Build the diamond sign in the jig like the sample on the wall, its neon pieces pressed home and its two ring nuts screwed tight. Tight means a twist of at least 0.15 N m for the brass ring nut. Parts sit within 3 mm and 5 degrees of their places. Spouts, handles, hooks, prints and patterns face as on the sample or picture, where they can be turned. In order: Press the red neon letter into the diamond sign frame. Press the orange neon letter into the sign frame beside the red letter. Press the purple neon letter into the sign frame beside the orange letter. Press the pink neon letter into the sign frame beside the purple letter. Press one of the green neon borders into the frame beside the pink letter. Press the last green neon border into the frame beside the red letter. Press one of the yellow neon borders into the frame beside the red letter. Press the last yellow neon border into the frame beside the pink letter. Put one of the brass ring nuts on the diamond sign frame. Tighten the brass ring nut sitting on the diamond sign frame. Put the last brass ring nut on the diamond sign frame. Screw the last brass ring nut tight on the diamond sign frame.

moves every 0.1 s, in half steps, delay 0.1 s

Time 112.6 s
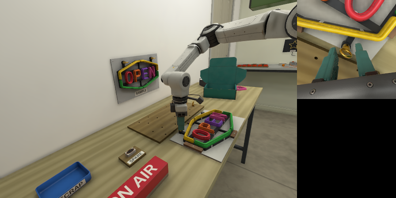C519 R531592399500600500501500400035e583489445

R500500500500456500500
R500498500500484500500
hold
hold
hold
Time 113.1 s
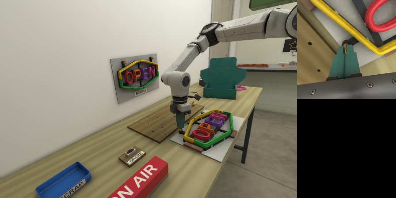C519 R531592399500600500538500408005e582488445

hold
hold
R500500500500530500500
R500500500500562500500
R500500500500592500500
R500500500500610500500e512516507
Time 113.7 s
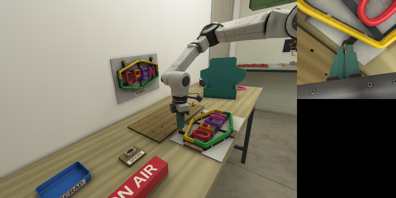C519 R531592399500600500517500401004e582488445

R500500500500620500500
R500500500500622500500
R500500500500622500500
R500500500500622500500
R500500500500622500500
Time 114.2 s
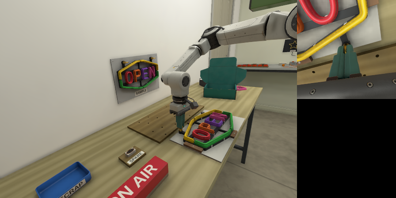C519 R531592399500600500416500445004e585492446

R500500500500624500500
R500500500500624500500e511524502
R500500500500622500500
R500500500500622500500
R500500500500622500500
